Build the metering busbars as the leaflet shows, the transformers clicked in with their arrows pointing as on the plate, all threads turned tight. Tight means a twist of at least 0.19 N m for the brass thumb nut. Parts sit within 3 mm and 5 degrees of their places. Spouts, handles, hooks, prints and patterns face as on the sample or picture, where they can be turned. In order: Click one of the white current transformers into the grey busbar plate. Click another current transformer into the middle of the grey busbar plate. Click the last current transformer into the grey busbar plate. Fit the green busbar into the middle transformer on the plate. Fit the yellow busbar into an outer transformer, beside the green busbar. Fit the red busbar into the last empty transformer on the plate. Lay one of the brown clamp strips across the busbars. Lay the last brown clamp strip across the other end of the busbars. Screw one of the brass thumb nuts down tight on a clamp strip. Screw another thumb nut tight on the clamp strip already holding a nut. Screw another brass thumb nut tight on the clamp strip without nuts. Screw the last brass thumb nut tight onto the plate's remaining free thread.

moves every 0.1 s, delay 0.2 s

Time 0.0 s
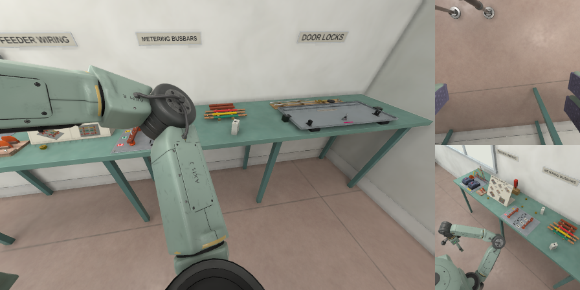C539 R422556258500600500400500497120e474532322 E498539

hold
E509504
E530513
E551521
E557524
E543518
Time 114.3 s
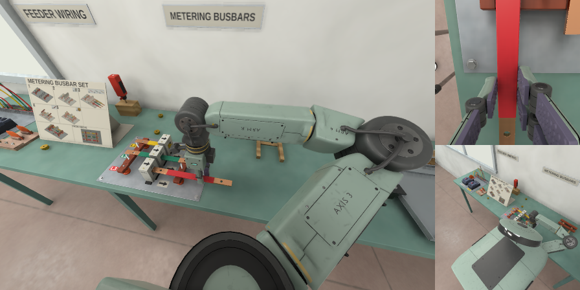C545 R486605323500600500520500598021e573545299 E512545

R461499508e467508536
R462499508e467512534
R462499507
R461499507
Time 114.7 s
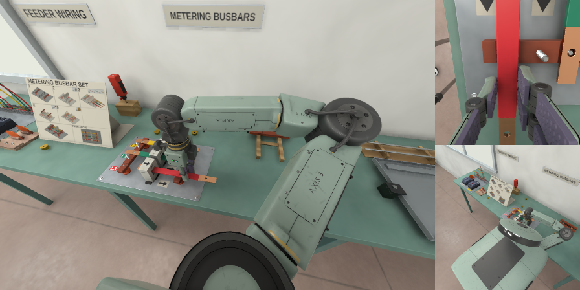C545 R471605326501600500521500598021e560544313 E512545

R464499507
R468499507
R477499505
R486499503
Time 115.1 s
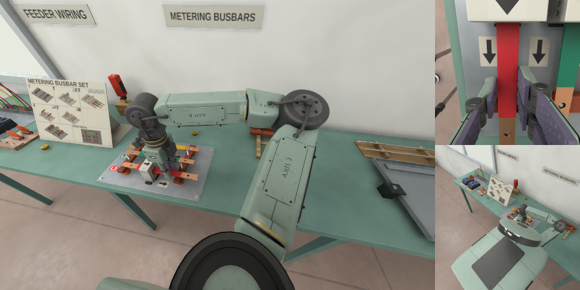C545 R455606330501600500521500598021e545544323 E512545

R493499501
hold
hold
hold
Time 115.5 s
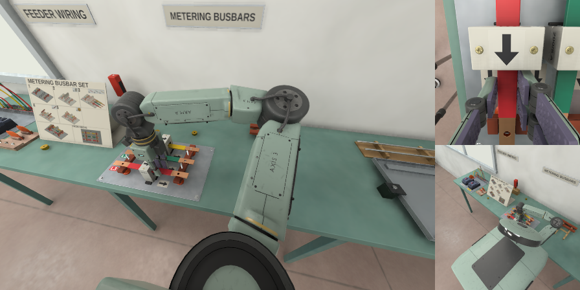C545 R448606331500600500520500598021e538544327 E512545

hold
R500501500
R501502500
R501503500
R500504500
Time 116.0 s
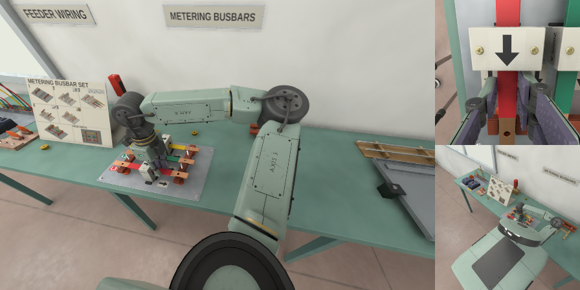C545 R448606331500600500520500598021e538544327 E512545

R500504500
R500503500
hold
R500499500
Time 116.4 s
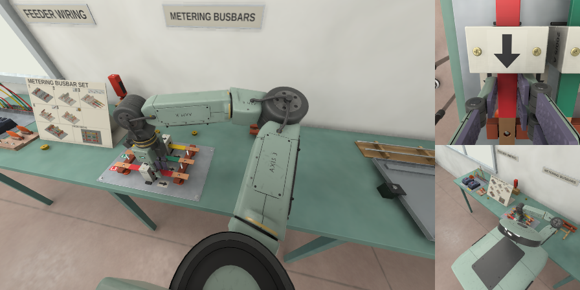C545 R448608331500600500520500598021e538545327 E512545

hold
hold
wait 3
R500500500500500500510
hold
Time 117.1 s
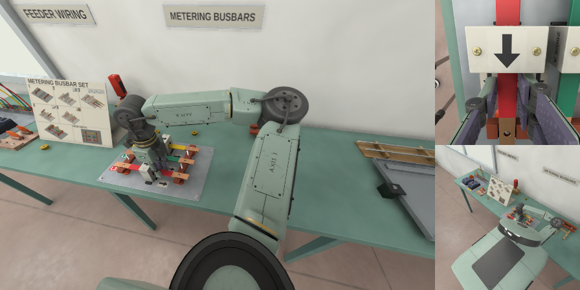C545 R448608331500600500520500598021e538545327 E512545

hold
hold
hold
hold
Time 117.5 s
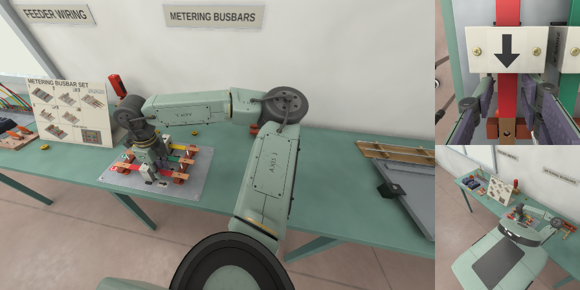C545 R448608331500600500520500598032e538545327 E512545

R500492500
R502484501
R512475507
R523470513500500500497
R537475522
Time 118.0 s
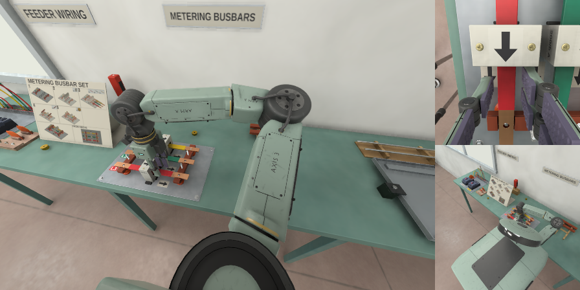C545 R450601332500600500520500598032e540542325 E512545

R549486528
R555494532
R556498533
R556501532
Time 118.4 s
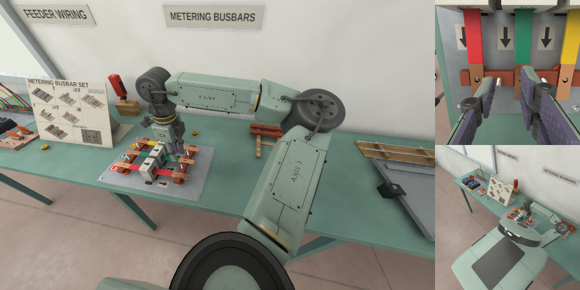C545 R469594343499600500520500598029e555544316 E512545

R557501533
R556500533
R555501532
R556501532
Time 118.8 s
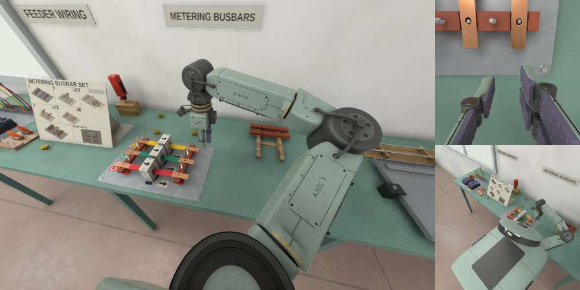C545 R494594357499600500520500598029e568549308 E512545

R557500533
R555500533e508497489
R555501533e504492491
R556500533501499499500e502497496
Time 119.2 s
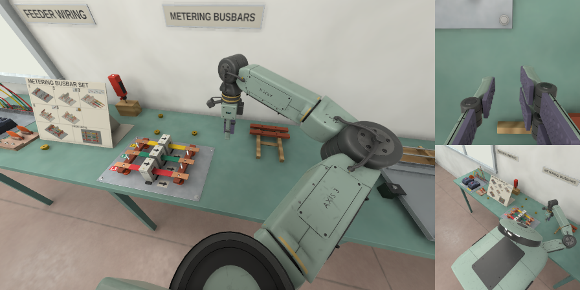C545 R518594371499600499520501598029e573551302 E512545

R557500534e500503501
R557500534e496503507
R554501533
R554502533
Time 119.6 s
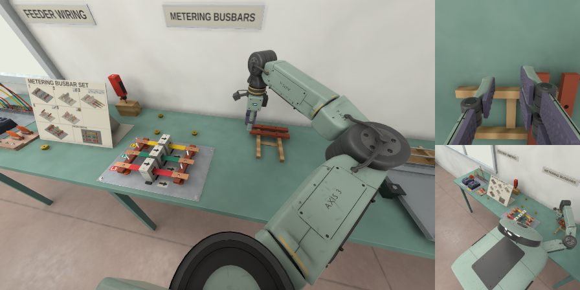C545 R540594383499600500520501598029e574551301 E512545

R552506532
R543515526
R530523519501500499500
R516522512
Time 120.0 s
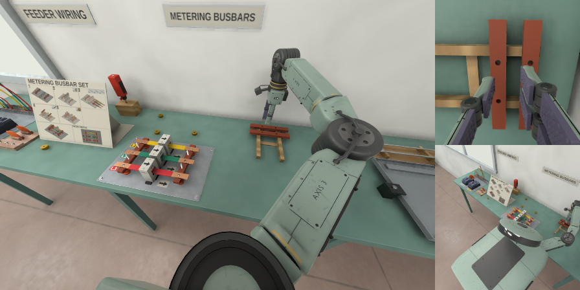C545 R565597397499600499519501598029e568554309 E512545

R504516505
R499509502
hold
hold
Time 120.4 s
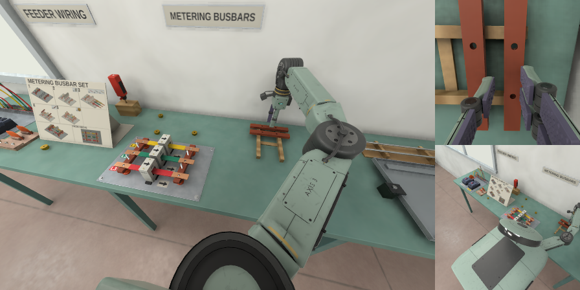C545 R569604400500600500519500598029e567558311 E512545

hold
R499504501500500500509
R499509503
R499513504
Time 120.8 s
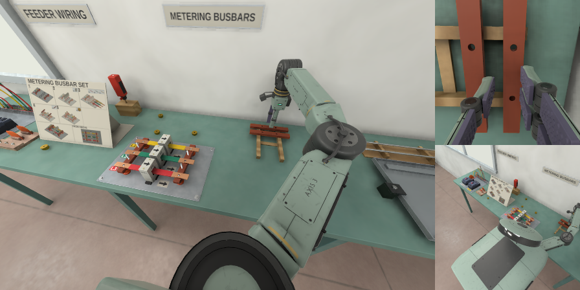C545 R569604401500600500519500598029e567558311 E512545

R499514504500501500500
R499511503
R499507502
R499503501
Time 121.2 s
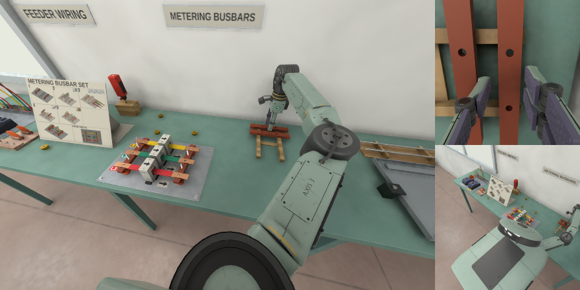C545 R569610402500600500520500598038e567561312 E512545

hold
R500500500500500500474
hold
hold
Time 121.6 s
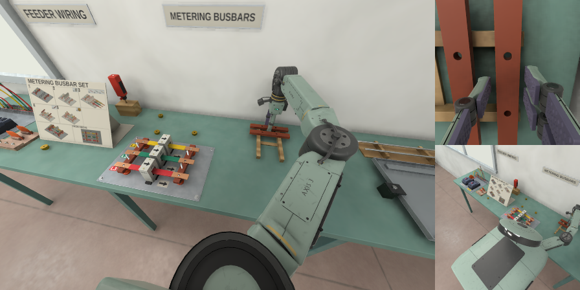C545 R568611402500600500520500598038e567561313 E512545

hold
hold
hold
hold
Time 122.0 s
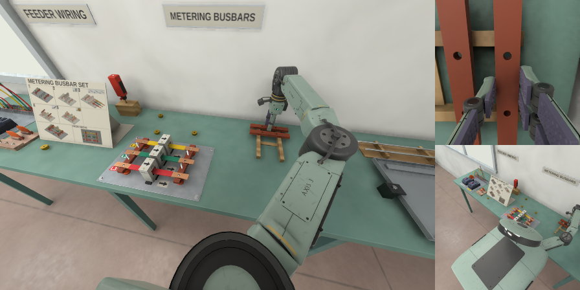C545 R569611402500600500520500598025e567561313 E512545

hold
hold
hold
R499492500
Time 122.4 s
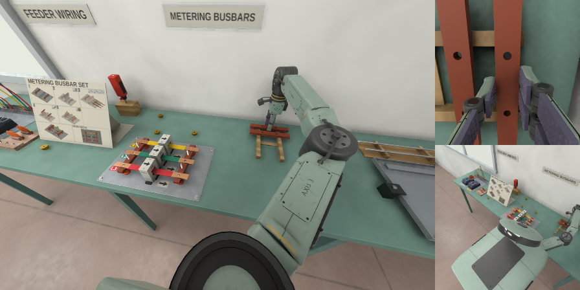C545 R569611402500600500520500598024e567561313 E512545

R498482499500501500500
R491468495500504500500
R481460489500508500500
R466463480500515500500
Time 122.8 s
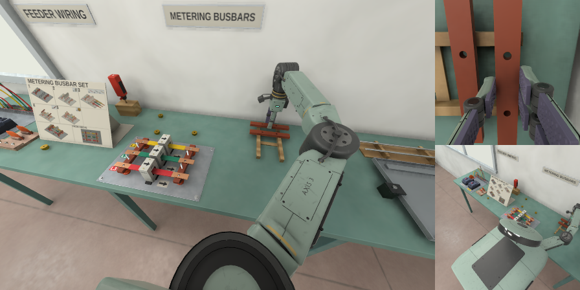C545 R567604401500600500523500597024e566557312 E512545

R453472472500521500500
R446484468499524500500
R443493467499526501500
R443498466499527501500
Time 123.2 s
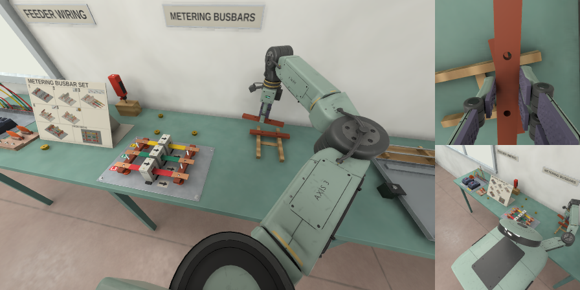C545 R548591391501600501549499587024e570549305 E512545

R442499465499527501500
R441500465500527501500
R442500467500526501500
R440500466499526502500
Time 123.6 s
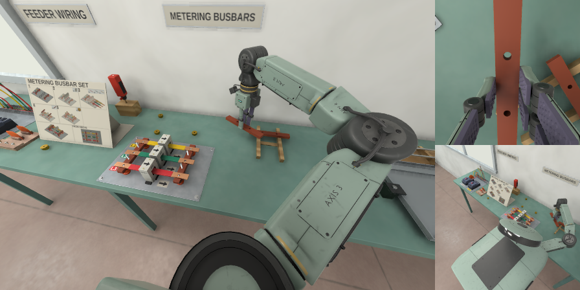C545 R524591376501600501579499561024e571545301 E512545

R442500466499526502500e490493508
R441500466500526501500e487497513
R441500466500526501500e483501519
R441500466499527501500e480500521
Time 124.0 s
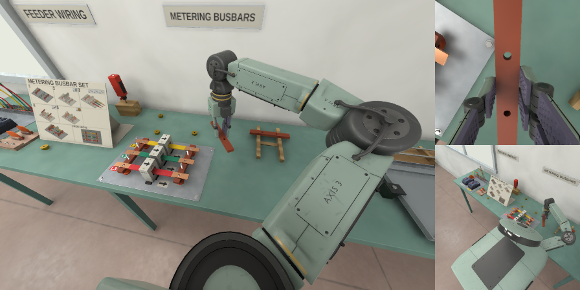C545 R498591362501600501596499526024e567540304 E512545

R443501467499526501500e476501524
R450507471500523501500e475504524
R462512478500517501500e480503518
R477515487499510501500
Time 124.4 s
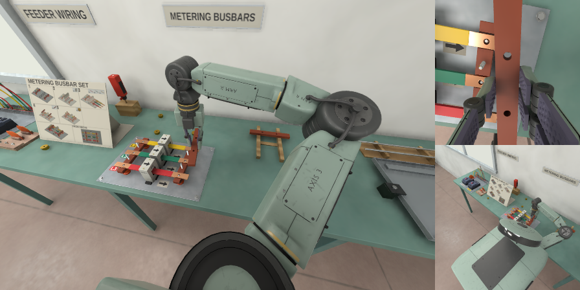C545 R477591349501600501600499493024e560540311 E512545

R490514494500505500500
R498509499
hold
hold
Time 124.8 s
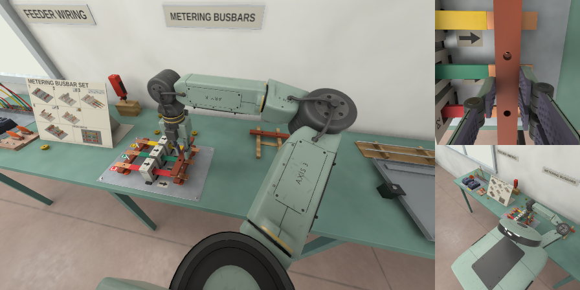C545 R468598344501600501598500480024e554541316 E512545

hold
R500501501
R500503501
R499504501499500501500
R499505500
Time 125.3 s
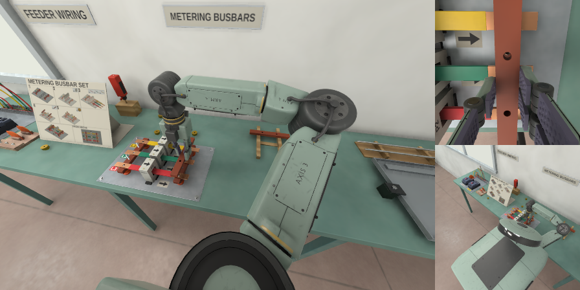C545 R468599344500600501598500480024e554542316 E512545

R500505500
R500505500
R500505500
R500505500
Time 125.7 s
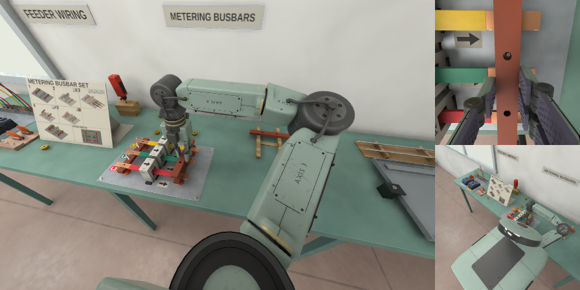C545 R468600345500600500598500480024e554543317 E512545

R501505500
R501505500
R500505500
R499505500
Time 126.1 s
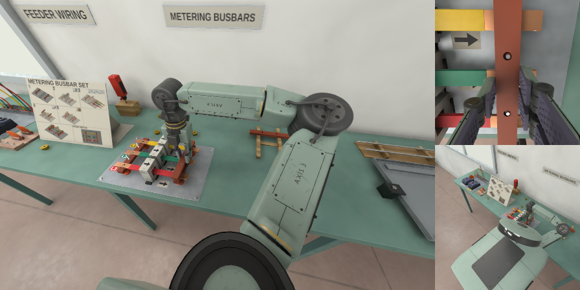C545 R468603345500600500598500480024e555544317 E512545

R500505500
R500505500
R500504500
hold
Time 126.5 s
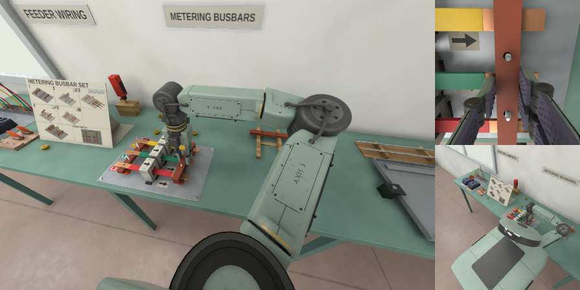C545 R468605345500600500598500480024e555545317 E512545

hold
R500500500
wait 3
R500500500500500500511
hold
hold
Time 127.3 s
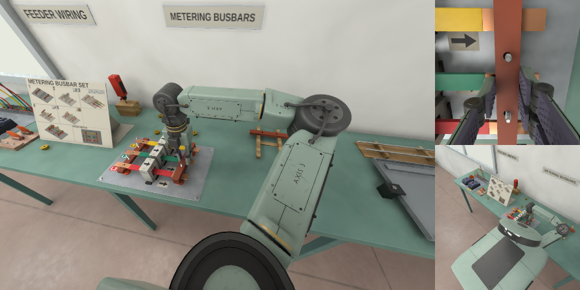C545 R468606345500600500598500479024e555545317 E512545

hold
hold
hold
R501493500500499500500
R503486501500498500500
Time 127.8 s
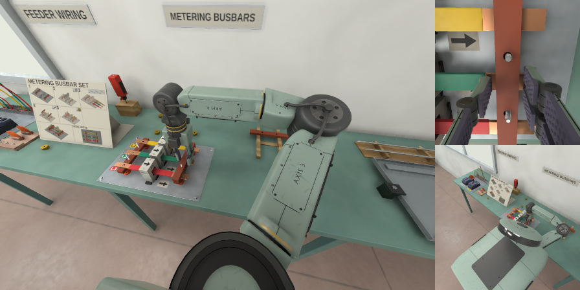C545 R468606345500600500598500480035e555545317 E512545

R511476506500495500500
R522470511500490500503
R537476518500483500500
R549486523500477500500
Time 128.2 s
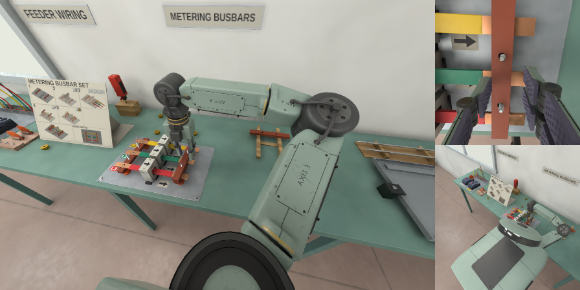C545 R473596347500600500599500488037e558543314 E512545

R556494526500474500500
R558498527500474499500
R557500527500474499500e520508482
R557501528500473499500e516503482
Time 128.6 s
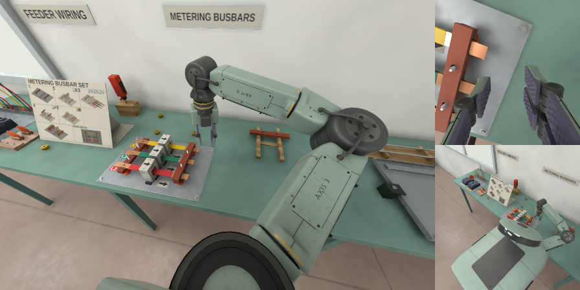C545 R493592356499600500598501519038e566547308 E512545

R558501528500473499500e513504485
R557501527500473499500e510498486
R558500528500472500500e508497488
R556500527501473500500
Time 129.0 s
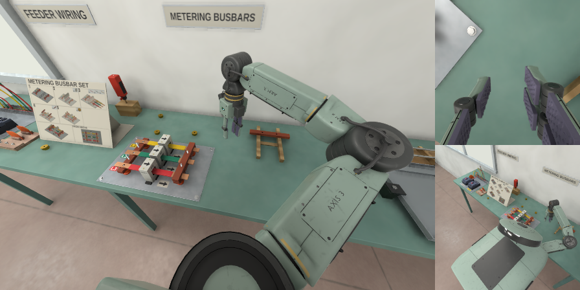C545 R522592369499600499580501560038e575550299 E512545

R558501528501473499500
R557502527501473499500e499501502
R556504527501473499500e496496504
R553508526501475499500e494500509
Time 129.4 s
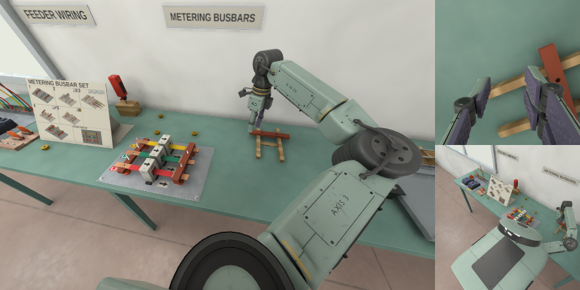C545 R543592379499600499554501584038e576552298 E512545

R541518521501480499500e497510509
R528527515501486499500
R513525508501493499500
R504518503
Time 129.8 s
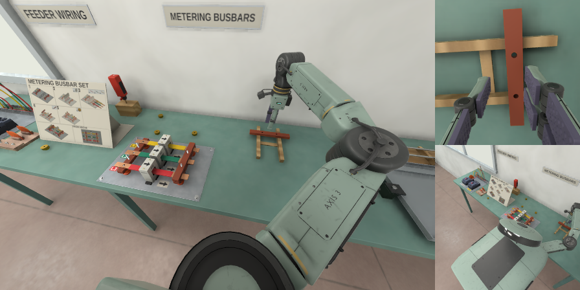C545 R564598389499600499524501597038e575553301 E512545

R500508501
hold
hold
hold
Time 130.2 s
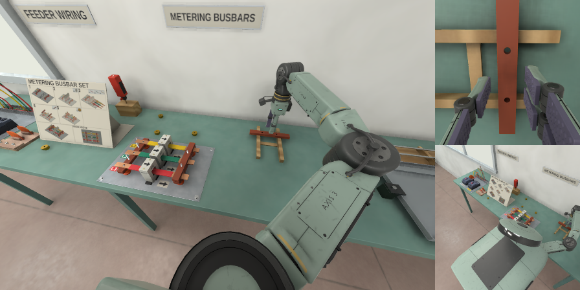C545 R566604390500600500520500598038e575557302 E512545

hold
R499501500
R499502500
hold
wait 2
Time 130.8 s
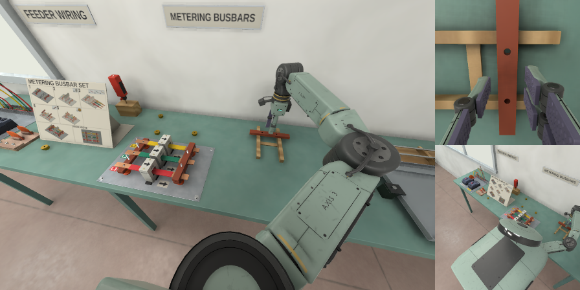C545 R566605390500600500520500598038e575558301 E512545

R500504500
R500509500
R501513500
R501514500
R500511500
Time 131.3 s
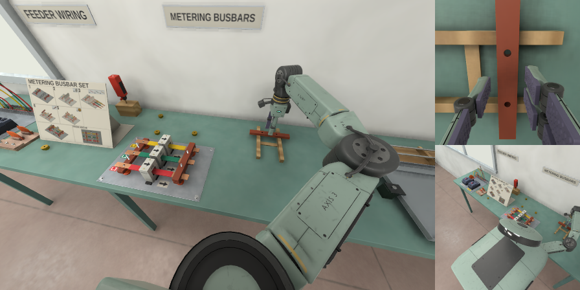C545 R566607390500600500520500598038e576559301 E512545

R500507500
R500503500
hold
R500500500500500500474
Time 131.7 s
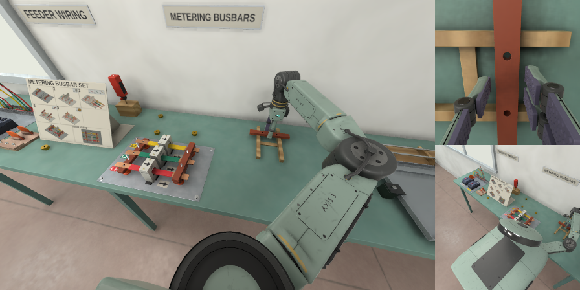C545 R566611390500600500520500598038e576561301 E512545

hold
hold
hold
hold
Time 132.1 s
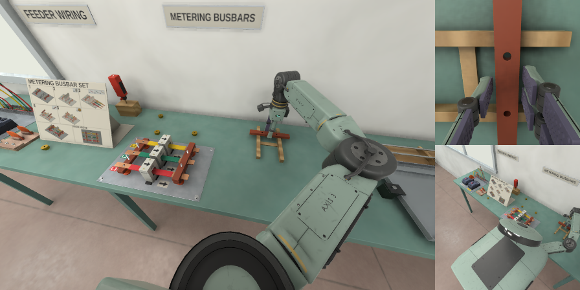C545 R566611390500600500520500598026e576561301 E512545

hold
hold
hold
hold
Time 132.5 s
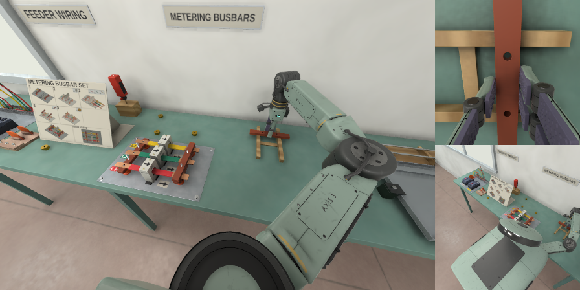C545 R566611390500600500520500598025e576561301 E512545

hold
R499492500
R498482500
R491466498500502500500
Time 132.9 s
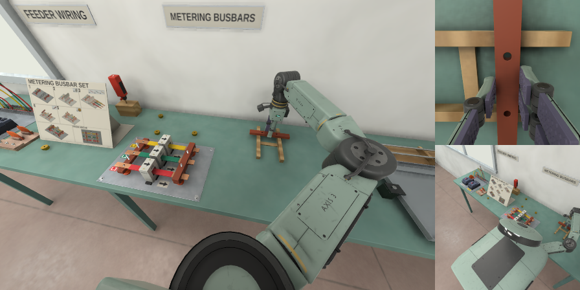C545 R566611390500600500520500598024e576561301 E512545

R480455495500506500500
R463457492500511500500
R449465489500515500500
R440478486499517500500
